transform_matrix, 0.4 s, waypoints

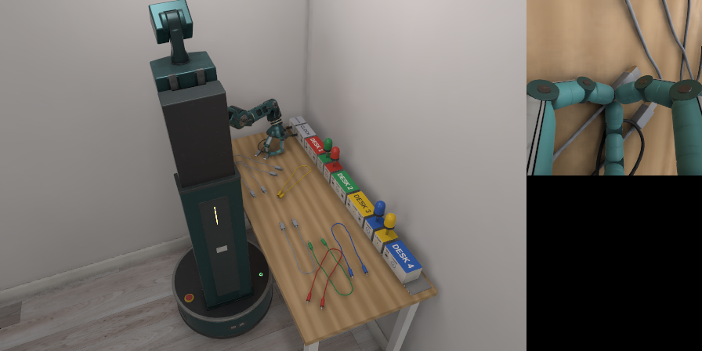R 238 -373 9, -38 50 -78, 43 84 32, 7, tips 0 -10 138, 9 5 137, -13 7 137. Base. Camera -1259 141 1287, 71 -23 -67, -34 -94 -4
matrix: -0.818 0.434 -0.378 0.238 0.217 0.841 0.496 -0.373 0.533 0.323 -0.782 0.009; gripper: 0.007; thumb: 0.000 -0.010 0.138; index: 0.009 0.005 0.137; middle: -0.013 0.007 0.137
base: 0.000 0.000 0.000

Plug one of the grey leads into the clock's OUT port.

matrix: -0.808 0.444 -0.388 0.235 0.221 0.838 0.499 -0.372 0.547 0.318 -0.775 0.005; gripper: 0.000; thumb: 0.000 -0.004 0.133; index: 0.002 0.001 0.132; middle: -0.005 0.003 0.132
